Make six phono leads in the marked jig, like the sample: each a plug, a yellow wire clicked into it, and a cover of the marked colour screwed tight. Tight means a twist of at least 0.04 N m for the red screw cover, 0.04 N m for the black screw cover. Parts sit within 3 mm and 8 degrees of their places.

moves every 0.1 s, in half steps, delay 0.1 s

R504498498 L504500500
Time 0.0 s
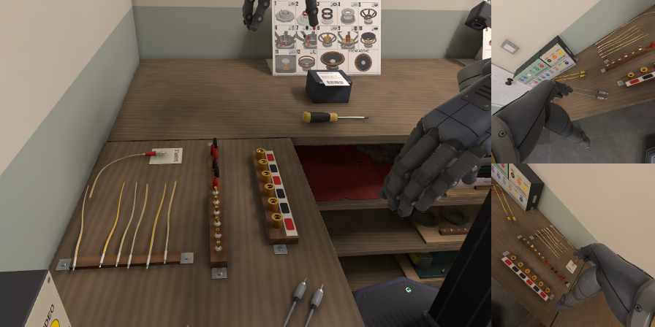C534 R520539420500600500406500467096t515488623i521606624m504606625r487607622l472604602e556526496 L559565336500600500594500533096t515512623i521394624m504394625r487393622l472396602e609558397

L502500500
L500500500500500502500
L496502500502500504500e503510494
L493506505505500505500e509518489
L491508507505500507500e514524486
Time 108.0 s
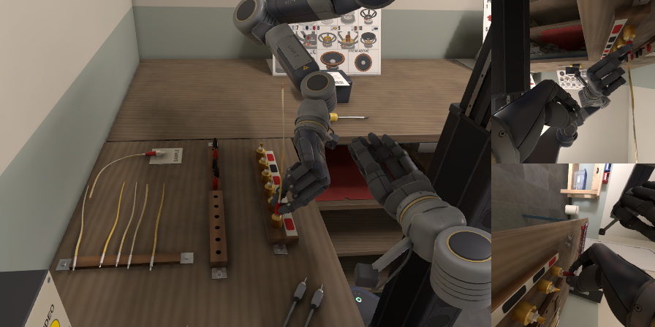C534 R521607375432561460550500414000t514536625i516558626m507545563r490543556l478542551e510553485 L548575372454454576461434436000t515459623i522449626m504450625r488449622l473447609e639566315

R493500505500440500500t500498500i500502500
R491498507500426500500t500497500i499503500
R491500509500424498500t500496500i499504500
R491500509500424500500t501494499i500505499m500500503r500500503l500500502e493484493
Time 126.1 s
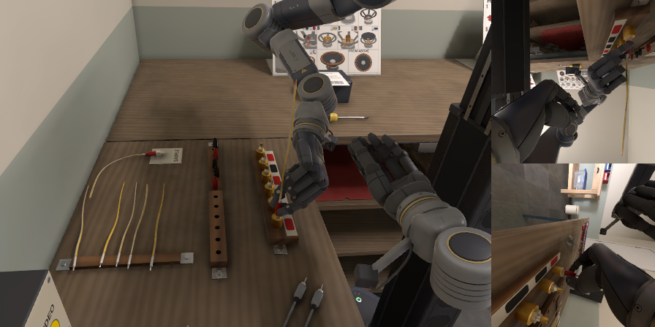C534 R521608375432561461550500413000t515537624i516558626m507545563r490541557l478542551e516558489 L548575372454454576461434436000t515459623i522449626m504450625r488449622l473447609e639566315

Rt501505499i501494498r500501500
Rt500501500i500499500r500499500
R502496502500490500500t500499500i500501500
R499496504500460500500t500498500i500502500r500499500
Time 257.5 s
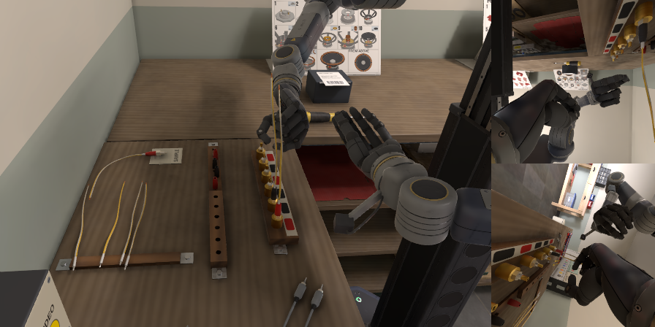C534 R514593404434543438567495426004t517533606i518560608m506543571r490540566l478540558e556542520 L546575395454454576461434436000t515459623i522449626m504450625r488449622l473447609e634573315

R426492503492542467500m500500502
R420494492488544465500m500500502
R421496480481544462500l501500501
R423498467477542459500
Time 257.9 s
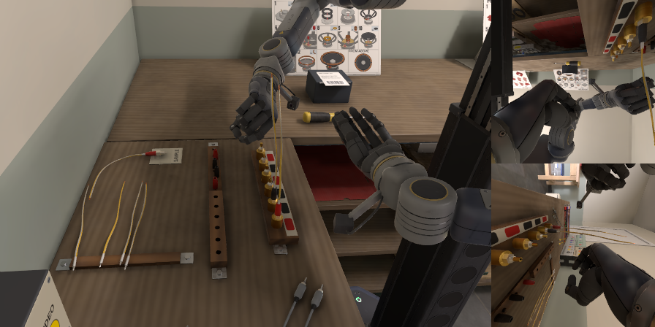C534 R497592406431558457537478410004t518533606i518561608m506543574r490540566l478539559e547541519 L546575395454454576461434436000t515459623i522449626m504450625r488449622l473447609e634573315

R424500455476542455500
R427504449474540453500
R434510442472540451500
R438514439473542449500
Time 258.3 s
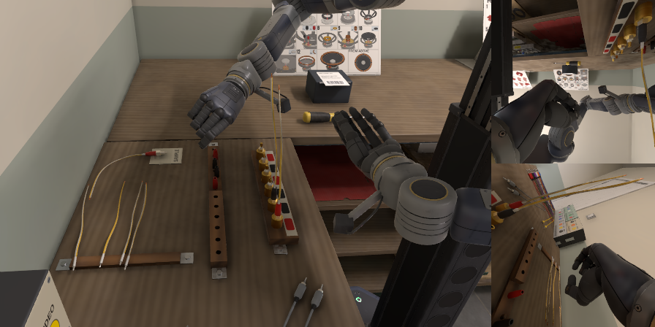C534 R481593397442574466496455411004t518533606i518561608m506543574r490540566l479539560e534549510 L546575395454454576461434436000t515459623i522449626m504450625r488449622l473447609e634573315

R444518437473542449500
R448524436475542449500
R454530439477544446500e463556418
R458536441479544446500
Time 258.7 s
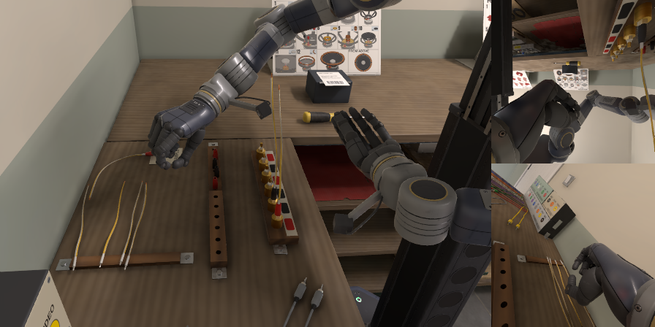C534 R468598383464586465450450429004t518533606i518561608m506543574r490540566l479539560e522561495 L546575395454454576461434436000t515459623i522449626m504450625r488449622l473447609e634573315

R465538444481544448500
R471540447484544450500
R476542451488544453500
R478540454491542457500e482518420
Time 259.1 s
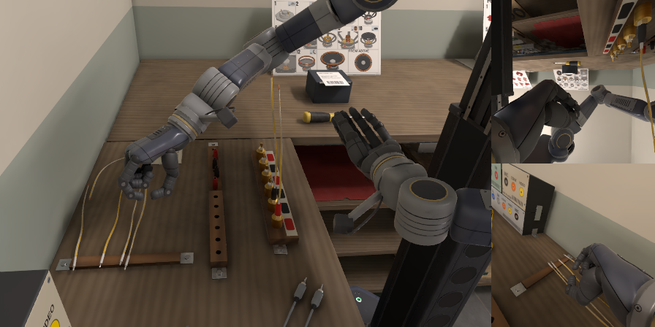C534 R461606371489591460414471458004t518533606i518561608m506543574r490540566l479539560e517571476 L546575395454454576461434436000t515459623i522449626m504450625r488449622l473447609e634573315

R483536460493540463500e481506428
R486532466496534470500e482500436
R488526469500522482500e485496447
R489520475503508496500e487492461
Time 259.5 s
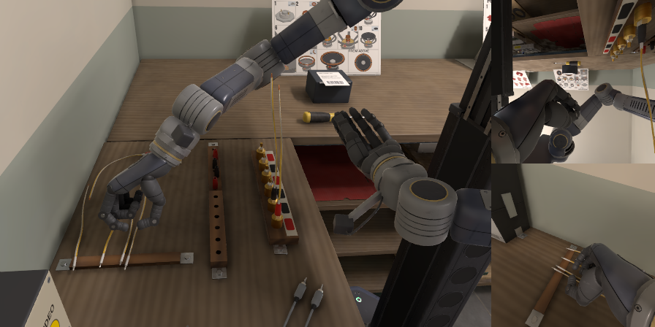C534 R457615361504590456401497486004t518533606i518561608m506543574r490540566l479539560e513573460 L546575395454454576461434436000t515459623i522449626m504450625r488449622l473447609e634573315

R494510487
R500502498502500502500
hold
hold
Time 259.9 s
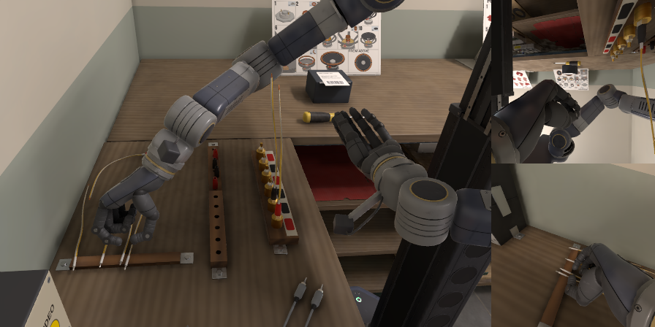C534 R455618358504591458401500490004t518533606i518561608m506543574r490540566l479539560e511572455 L546575395454454576461434436000t515459623i522449626m504450625r488449622l473447609e634573315

hold
hold
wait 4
R513504490500506500500
R524512479498510500500
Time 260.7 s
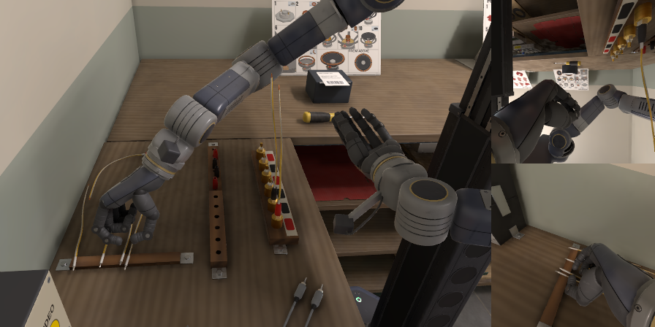C534 R455618358504591458400500491004t518533606i518561608m506543574r490540566l479539560e511572455 L546575395454454576461434436000t515459623i522449626m504450625r488449622l473447609e634573315

R520516479500508500500
R510516485
R503512492
R502508498
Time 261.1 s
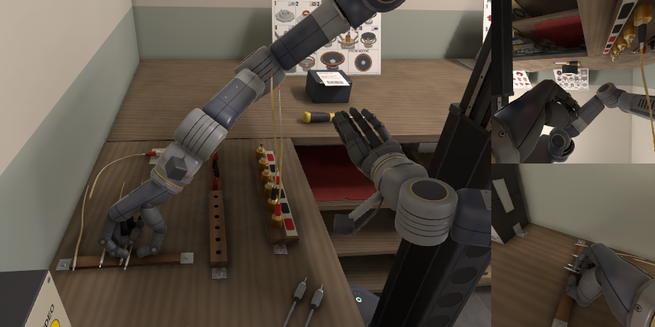C534 R459621353502591458400500495004t518533606i518561608m506543574r490540566l479539560e512574451 L546575395454454576461434436000t515459623i522449626m504450625r488449622l473447609e634573315

R506502501
R512502502
R516502502
R519502504
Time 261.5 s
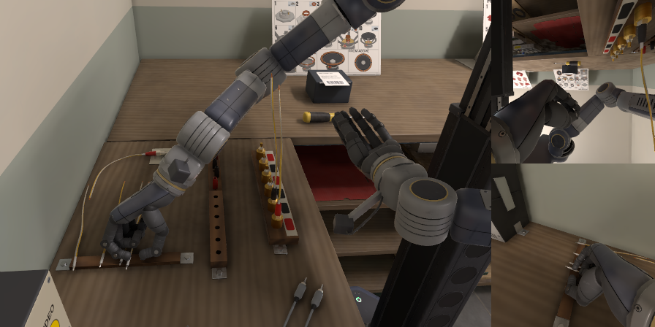C534 R460622353502591458400500495004t518533606i518561608m506543574r490540566l479539560e513575450 L546575395454454576461434436000t515459623i522449626m504450625r488449622l473447609e634573315

R521502503i499500500
R521500503
R513494504
R501486508
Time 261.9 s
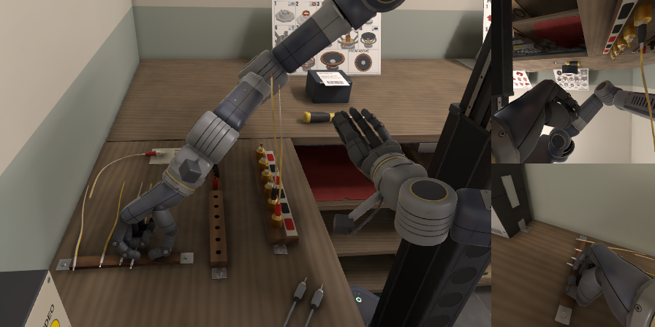C534 R464622354502591458400500495004t518533606i518561608m506543574r490540566l479539560e515576452 L546575395454454576461434436000t515459623i522449626m504450625r488449622l473447609e634573315

R488482514498498500500e490488513
R478484519
R474486521500498500500
R480488517500498500500
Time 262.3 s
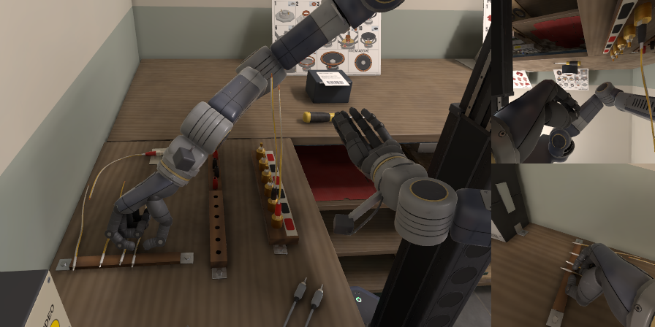C534 R460619357502590457400500494004t518533606i518561608m506543574r490540566l479539560e513575454 L546575395454454576461434436000t515459623i522449626m504450625r488449622l473447609e634573315

R489492509
hold
hold
hold
